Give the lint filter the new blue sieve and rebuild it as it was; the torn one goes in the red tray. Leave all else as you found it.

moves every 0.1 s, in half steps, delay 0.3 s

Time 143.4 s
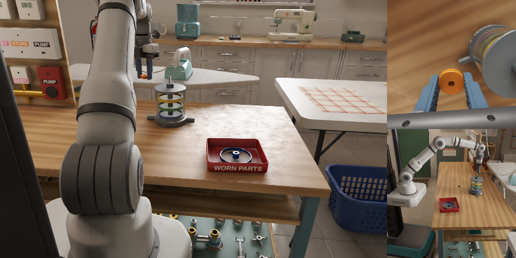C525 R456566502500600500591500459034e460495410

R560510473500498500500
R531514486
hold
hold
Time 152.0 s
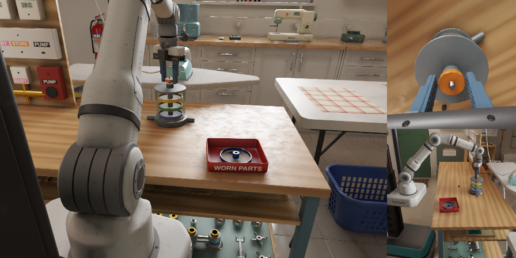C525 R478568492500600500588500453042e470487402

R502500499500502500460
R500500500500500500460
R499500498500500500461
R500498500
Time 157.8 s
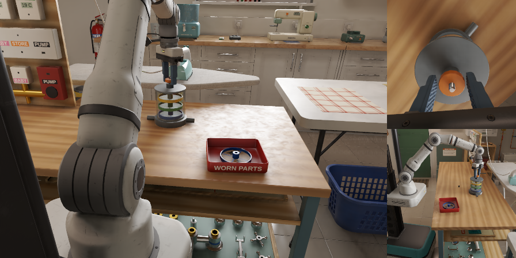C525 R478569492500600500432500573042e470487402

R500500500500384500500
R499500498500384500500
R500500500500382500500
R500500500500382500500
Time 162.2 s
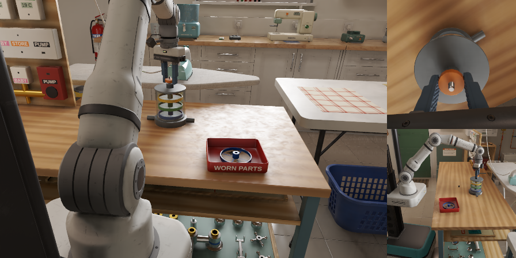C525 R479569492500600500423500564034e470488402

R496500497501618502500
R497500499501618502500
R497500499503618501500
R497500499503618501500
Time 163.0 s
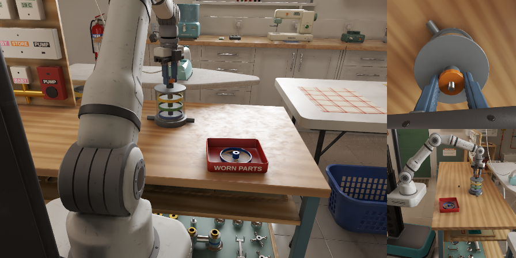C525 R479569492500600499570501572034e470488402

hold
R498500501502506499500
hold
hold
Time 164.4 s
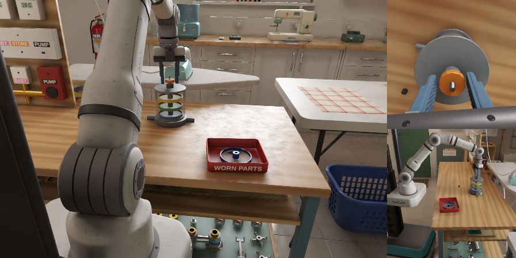C525 R478569492500600500598500522042e470487402

R500500500499384498500
R500500500500382500500
R500500500500382500500
R502500499500382500500
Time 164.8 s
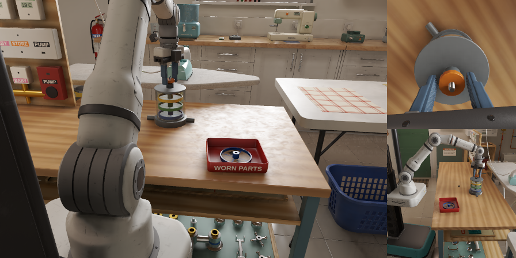C525 R478569492500600500556500583042e470488402

R499500498499382498500
R499500498499382498500
R500498500500382500500
R500498500500382500500
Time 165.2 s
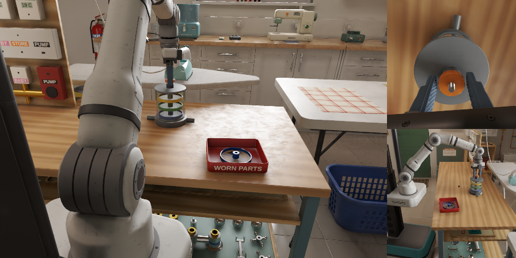C525 R478569492500600500477500597042e470488402

R500500500500382500500
R499500498499382498500
R500500500499382498500
R500500500500384500500
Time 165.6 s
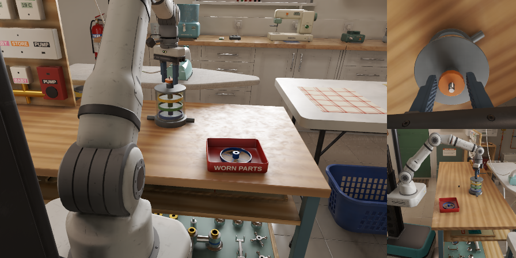C525 R478569492500600500413500549042e470488402

R500500500500384500500
R502500499500382500500
R500498500499382498500
R500500500499382498500
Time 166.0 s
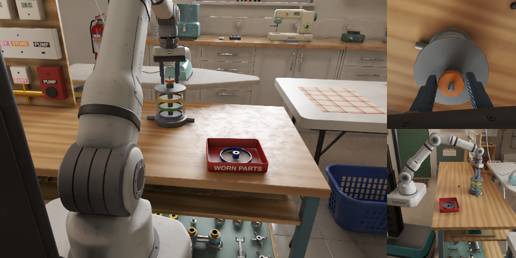C525 R478569492500600500408500461042e470488402

R500500500500382500500
R500500500500382500500
R500498500500382500500
R499498498502382499500
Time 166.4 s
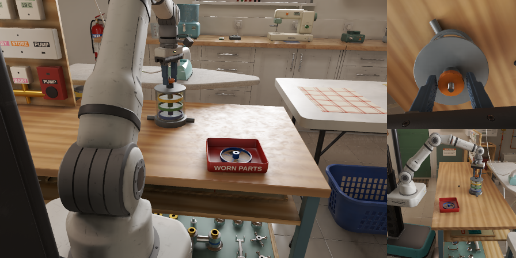C525 R478569492500600499457500410042e470488402

R500500500500382500500
R500500500500384500500
R500500500500384500500
R500498500502406499500
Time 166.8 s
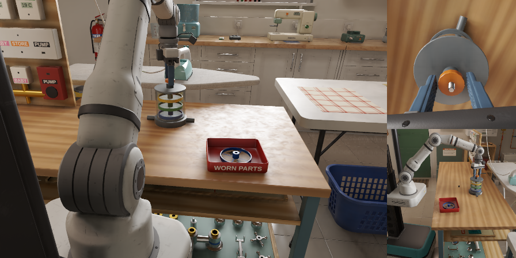C525 R478569492500600500537500407042e470488402

R501498497500450500500
hold
hold
R500500500502500499460
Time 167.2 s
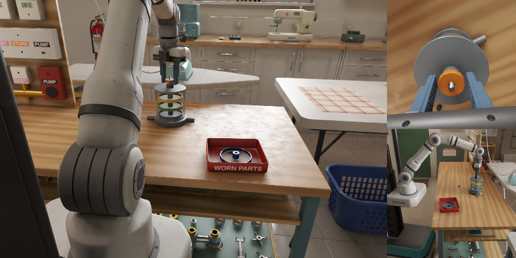C525 R478569492500600500591500459042e470487402

R500500500502500499460
R500500500500500500460
R500498500500500500463
hold
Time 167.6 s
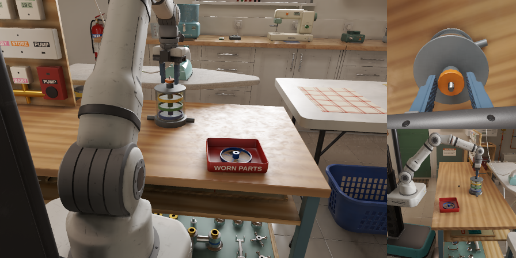C525 R478569492500600500594500465042e470487402

hold
R500498500500524500500
R500498500500568500500
R500498500500604500500
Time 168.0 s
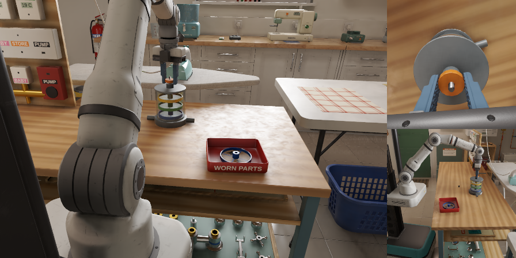C525 R478569492500600500594500465034e470487402

R500498500500616500500
R500498500501618502500
R500498500501618502500
R502498499501618502500
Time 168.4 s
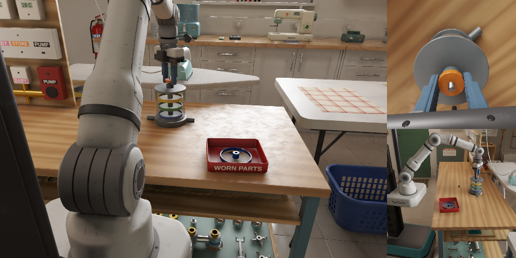C525 R478570492500600500558500418034e470488402

R502498499501618502500
R502498499501618502500
R501498497501618502500
R501498497503618501500
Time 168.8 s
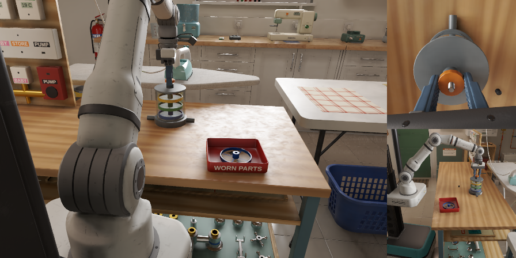C525 R478570492500600499479500402034e470488402

R501498497503618501500
R501498497501618502500
R501498497500618500500
R501498497500618500500
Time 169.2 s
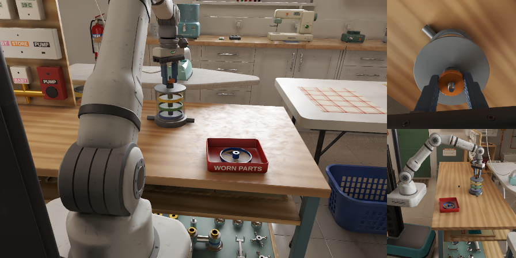C525 R478570492500600500420500440034e470488402

R501498497500618500500
R498498496501618502500
R498498496501618502500
R498498496501618502500
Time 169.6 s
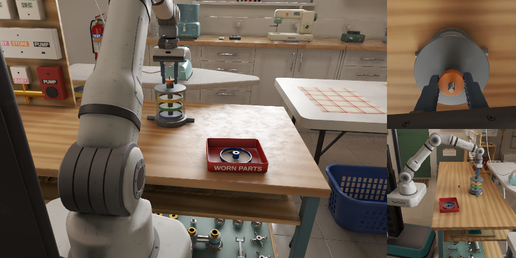C525 R479570492500600500404500528034e470488402

R498498496501618502500
R498498496501618502500
R497498499501618502500
R497498499503618501500
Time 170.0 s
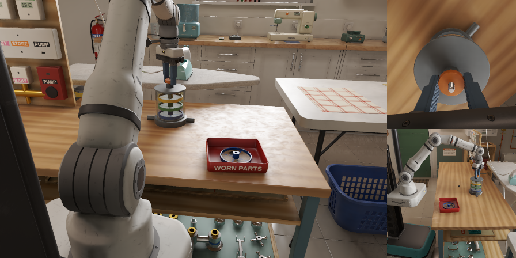C525 R479570492500600499446501584034e470488402

R497498499503618501500
R497498499503618501500
R497498499503618501500
R497498499503618501500
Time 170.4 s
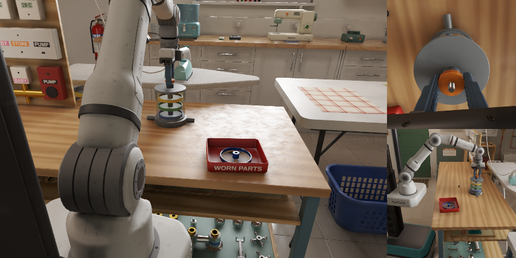C525 R479570492500600499525501597034e470488402

R498498501502618499500
R498498501502594499500
R498498501502550499500
hold
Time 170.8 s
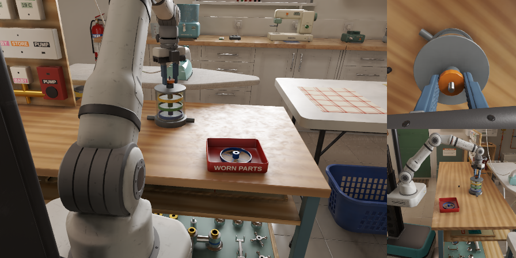C525 R479570492500600499588501547034e470488402

hold
hold
R500498500502500499510
R500498500502500499508
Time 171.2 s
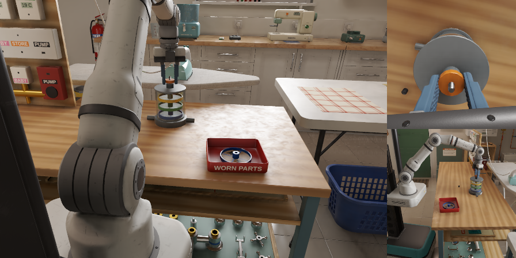C525 R478570492500600499599500516034e470488402

hold
hold
R500500500500474500500
R500500500500432500500
R500500500500398500500
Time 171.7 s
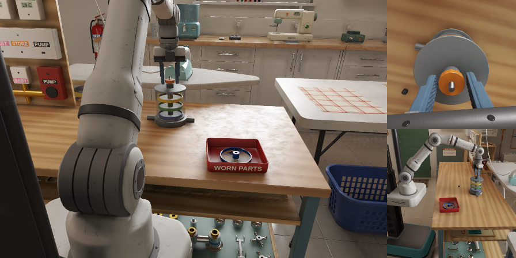C525 R478569492500600500599500516042e470488402

R500500500500386500500
R499500498499384498500
R499500498499384498500
R500500500500382500500
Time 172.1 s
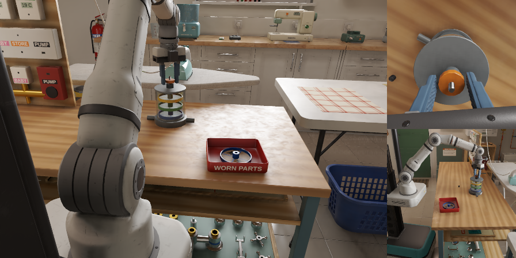C525 R478570492500600500585500553042e470488402

R500500500500384500500
R500500500500384500500
R499500498500384500500
R500500500500382500500
